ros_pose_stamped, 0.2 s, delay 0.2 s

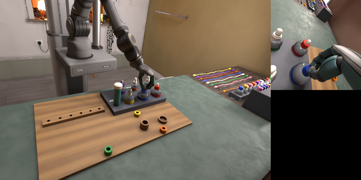R 486 150 839, 0 0 -100, 73 69 1, 9, tips 13 28 104, 18 48 104, 3 50 104. Base. Camera 919 -292 1177, -64 57 -51, 60 79 13
pose: {position: {x: 0.4856, y: 0.1502, z: 0.8388}, orientation: {x: 0.395, y: 0.919, z: 0.003, w: 0.001}}
gripper: {position: 0.0087}
thumb: {thumb_x: 0.0126, thumb_y: 0.0276, thumb_z: 0.1041}
index: {index_x: 0.0178, index_y: 0.0478, index_z: 0.1045}
middle: {middle_x: 0.0035, middle_y: 0.0499, middle_z: 0.1044}
base: {forward: 0.0000, left: 0.0000, turn_left: 0.000}

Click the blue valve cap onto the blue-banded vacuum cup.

pose: {position: {x: 0.4840, y: 0.1489, z: 0.8239}, orientation: {x: 0.395, y: 0.919, z: 0.000, w: -0.001}}
gripper: {position: 0.0000}
thumb: {thumb_x: 0.0136, thumb_y: 0.0376, thumb_z: 0.1011}
index: {index_x: 0.0168, index_y: 0.0418, index_z: 0.1035}
middle: {middle_x: 0.0035, middle_y: 0.0479, middle_z: 0.1044}
base: {forward: 0.0000, left: -0.0002, turn_left: 0.000}
